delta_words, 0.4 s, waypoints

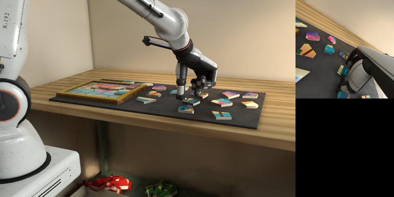R 143 286 917, 0 100 0, 69 0 73, 28, tips 23 33 155, 23 101 157, 9 62 105, -14 57 94, -30 55 85. Camera 309, -1 29 96, 100 3 0

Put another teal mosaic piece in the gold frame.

R down 12 tipaway 0 close 1t500500500i500500500m500500500r500500500l500500500
